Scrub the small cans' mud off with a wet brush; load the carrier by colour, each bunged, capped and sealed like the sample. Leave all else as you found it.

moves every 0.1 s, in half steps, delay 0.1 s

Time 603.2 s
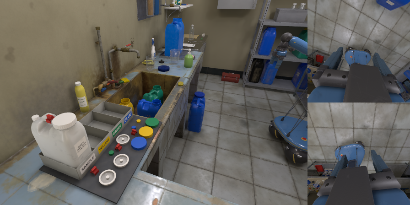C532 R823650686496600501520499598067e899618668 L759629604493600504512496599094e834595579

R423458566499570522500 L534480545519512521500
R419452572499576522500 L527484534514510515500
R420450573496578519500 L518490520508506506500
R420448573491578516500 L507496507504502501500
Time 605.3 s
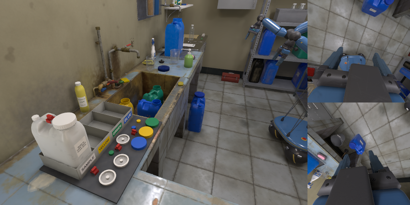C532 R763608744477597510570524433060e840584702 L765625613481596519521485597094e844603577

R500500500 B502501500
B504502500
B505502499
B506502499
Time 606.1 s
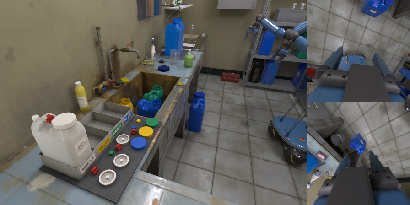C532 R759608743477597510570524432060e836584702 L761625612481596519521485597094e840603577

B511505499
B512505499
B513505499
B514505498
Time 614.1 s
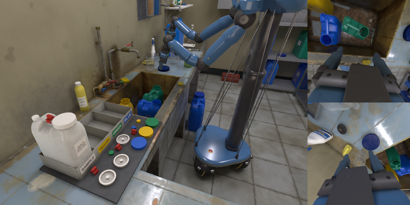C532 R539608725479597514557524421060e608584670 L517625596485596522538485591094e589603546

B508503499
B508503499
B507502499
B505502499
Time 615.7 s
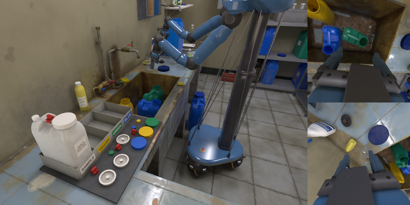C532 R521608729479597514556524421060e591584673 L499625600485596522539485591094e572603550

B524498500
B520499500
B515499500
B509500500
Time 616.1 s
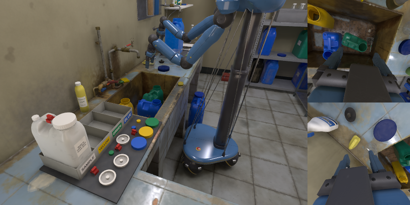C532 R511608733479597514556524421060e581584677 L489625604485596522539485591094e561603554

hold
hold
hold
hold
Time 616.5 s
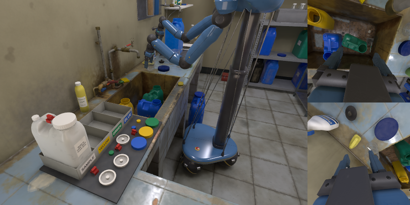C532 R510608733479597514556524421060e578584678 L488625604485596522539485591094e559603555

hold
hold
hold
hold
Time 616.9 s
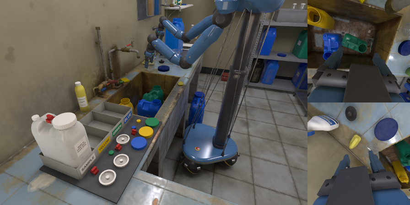C532 R510608733479597514556524421060e579584678 L488625604485596522539485591094e559603554

hold
hold
R501502498 L501502498
R500512500e500512500 L500512500e500512500
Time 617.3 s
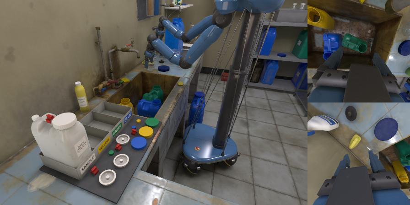C532 R510608733479597514556524421060e578584678 L488625604485596522539485591094e559603555

R500524500e500524500 L500524500e500524500
R500532500e500534500 L500532500e499534502
R500540500e500540500 L500540500e500540500
R500550500e501544498 L500550500e503544500
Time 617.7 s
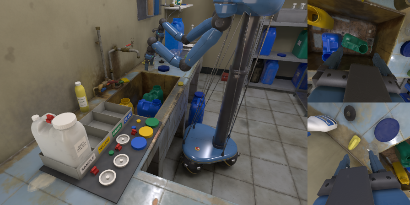C532 R510614733479597514556524421060e579588678 L488631604485596522539485591094e559608554

R500548500e501544498 L500548500e503542500
R500542500e500540500 L500540500e500540500
R501540498e500540500 L500538500e500540500
R501540498e500540500 L501540498e500540500
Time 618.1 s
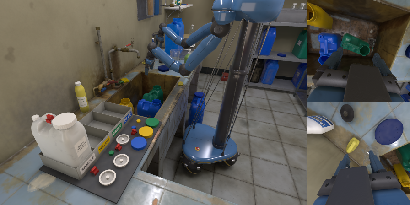C532 R510624733479597514556524421060e579598678 L488642604485596522539485591094e560617554

R500536500e500540500 L501538498e500540500
R500538500e500540500 L500538500e500540500
R502540501e500540500 L500540500e500540500
R503538500e500540500 L502538501e500540500
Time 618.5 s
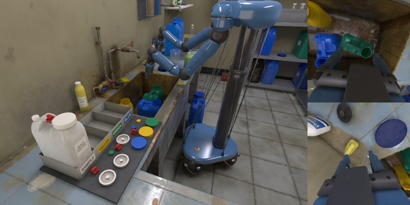C532 R510633733479597514556524421060e579607678 L488651604485596522539485591094e560626554

R501538498e500540500 L502538501e500540500
R500538500e500540500 L500538500e500540500
R500538500e500540500 L501538498e500540500
R500540500e500540500 L501540498e500540500
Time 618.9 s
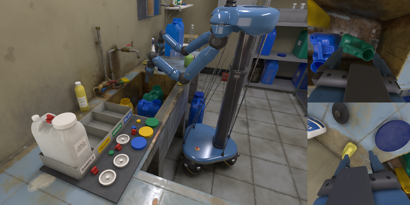C532 R510642733479597514556524421060e579616678 L488659604485596522539485591094e560635554

R500540500e500540500 L500540500e500540500
R500538500e500540500 L500538500e500540500
R501538498e500540500 L500538500e500540500
R501536498e500540500 L500536500e500540500
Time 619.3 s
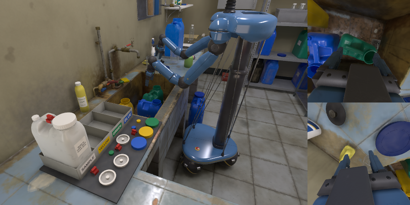C532 R510651733479597514556524421060e579625678 L488668604485596522539485591094e560644554

R500528500e498536503 L500528500e496538502
R500514500e498524503 L500516500e496526502
R500504500
hold
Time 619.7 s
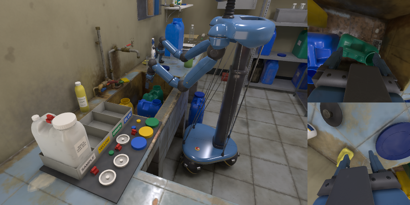C532 R510656733479597514556524421060e578632678 L488674604485596522539485591094e559652555

hold
hold
hold
R485496507495512506500
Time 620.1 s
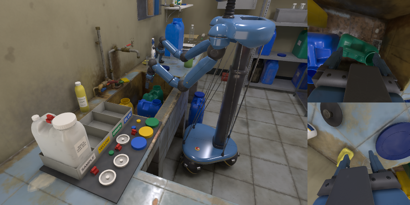C532 R510656733479597514556524421060e578632678 L488673604485596522539485591094e559651555

R468488514491526513500
R444480524482546524500
R423474531475564534500
R417468534470570538500
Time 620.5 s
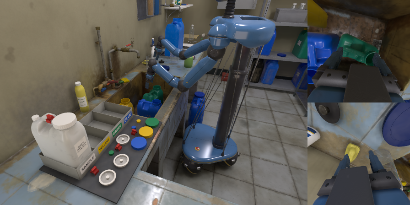C532 R501653737469595511530521407060e576627681 L488673604485596522539485591094e559651555

R421468532469568537500
R440476526476552527500
R461484516484534518500
R483490507492516511500
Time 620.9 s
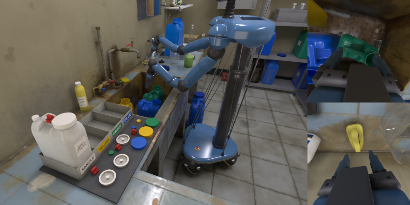C532 R486647743453588510484503401060e572616686 L488674604485596522539485591094e559651555

R496496502
hold
R500500500500500500500
hold
hold
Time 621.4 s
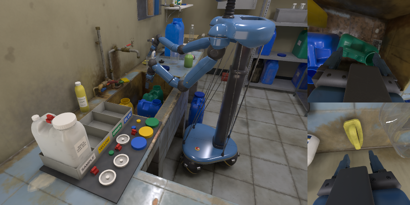C532 R484647744451587510480500402060e572615687 L488674604485596522539485591094e559651555

R502514501500498500500 L503496482502500501460
R500530503 L505492459504502505460
R501550506500496500500 L509488430507502510460
R501562506 L510484404511502513500
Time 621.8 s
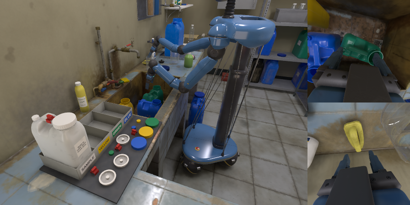C532 R484651744451587509481500402060e572615687 L489672598483595524540484590093e561653552

R500562503500498500500 L510482387511502515463
R500550500500498500500 L510480384510500517500
R500534500 L511478382510498517500
R502520501500500500460 L511476382509496519500
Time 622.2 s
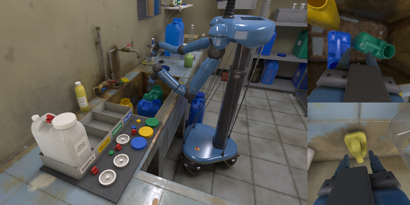C532 R484664745451587508483500401060e573616687 L491668573471590532543482589050e570660539

R500508500500500500460 L511478382509494519500
R501500498500500500460 L510478379509492519500
R500498500502500501460 L510476379508492520500
R500500500500500500460 L510476379506490522500
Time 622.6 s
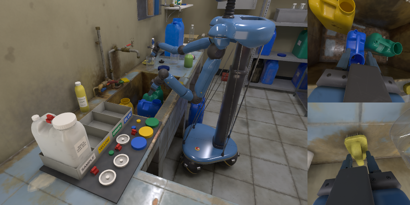C532 R484666745451587508483500401037e573616687 L494663547457582537541481589050e580664529

R500500500500500500470 L510476379506488522500
L510474379506486522500
L511474385505486521500
L510476394503488520500
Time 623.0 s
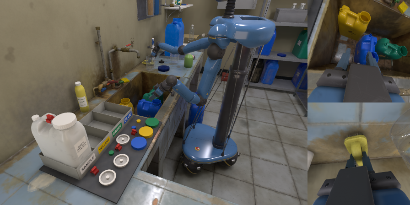C532 R484666745451587508483500401024e573616687 L496657520441572536536483592050e588665524

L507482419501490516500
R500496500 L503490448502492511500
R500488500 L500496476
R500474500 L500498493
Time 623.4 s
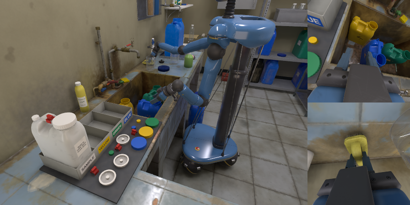C532 R484665745451587508483500401024e573616687 L498654505431564534532485594050e590665521

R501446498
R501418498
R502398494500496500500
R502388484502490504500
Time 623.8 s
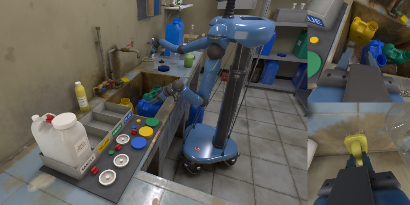C532 R484652745450586508483500401024e572615687 L497654505431564533532485594050e590665520

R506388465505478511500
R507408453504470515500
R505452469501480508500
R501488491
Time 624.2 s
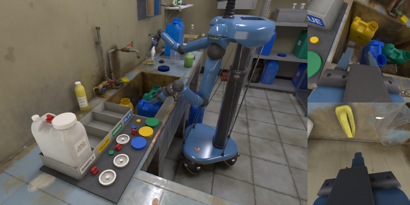C532 R485630738443582503499502400000e572615687 L498654505431564533532485594050e590665520

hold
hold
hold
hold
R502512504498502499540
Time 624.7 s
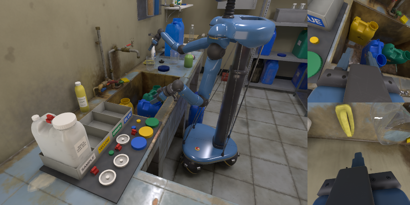C532 R485630737443582502500502400000e572615688 L497654505431564533532485594050e590665520

R503528512498504496540
R505550524497506493540
R508568530499508492540
R509580531499510492540
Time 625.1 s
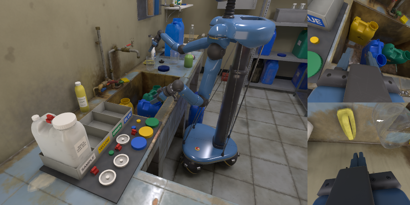C532 R486636740445584502497501400012e573615688 L498654505431564533532485594050e590665520

R507584527499508494534
R506582519500506497500
R503578510
R502564504501502498500
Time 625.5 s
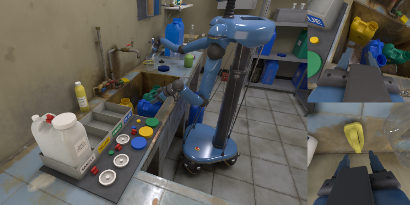C532 R487654746450586504491500400061e574616689 L498654505431564533532485594050e590665520

R502548501
R501530498500500500500
R500518497
R500506500
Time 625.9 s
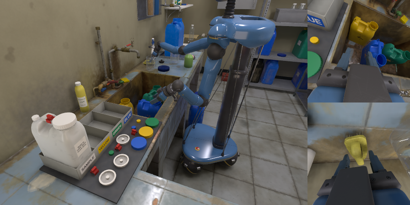C532 R488666746450587504491500400061e575617688 L497654505431564533532485594050e590665520

hold
hold
R500500500500500500460
R500500500500500500460
R500498500500500500460
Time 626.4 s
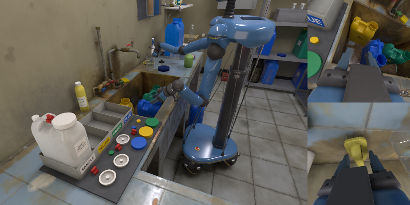C532 R488667746450587504491500400061e575617688 L498654505431564533532485594050e590665520

hold
R500498500500500500460
R500500500500500500468
hold
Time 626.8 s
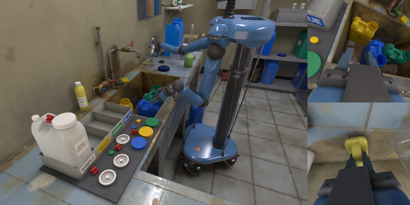C532 R488666746450587504491500400025e575617688 L498654505431564533532485594050e590665520

hold
R501494498
R501486498
R500470500
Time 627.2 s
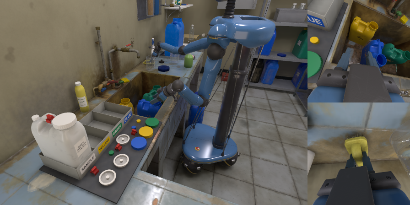C532 R488666746450587504491500400024e575617688 L497654505431564533532485594050e590665520

R500450500
R500432500
R500422500
R500426500
